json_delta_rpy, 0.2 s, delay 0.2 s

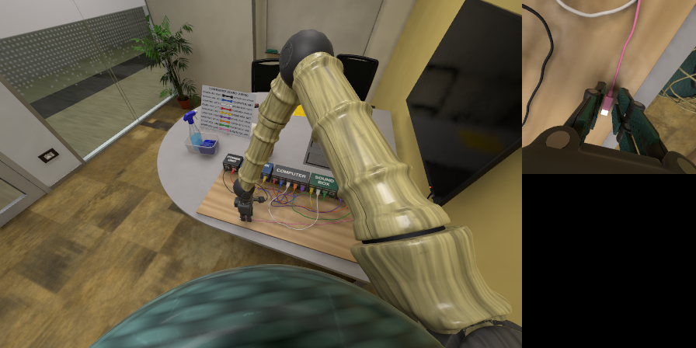R 598 -13 49, 1 1 -100, -96 28 -1, 23. Camera 128 -12 886, 65 -10 -75, -15 -99 0

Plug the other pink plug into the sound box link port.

{"arm": {"position": {"x": 0.1, "y": -0.2, "z": -4.8}}}
